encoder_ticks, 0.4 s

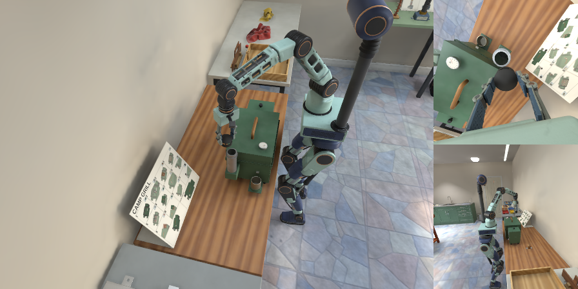R joints -43 33 2 76 -4 71 91, 442 389 352, 3 -4 -100, 70 71 -1, 56. Torso joints 397. Base. Camera 216 1275 1304, 20 -65 -74, -97 -25 -5
1554,2427,2069,2910,2004,2860,3082,56,397,0,0,2048

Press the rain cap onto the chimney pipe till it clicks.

1523,2430,2073,2920,2004,2846,3117,47,397,0,0,2048
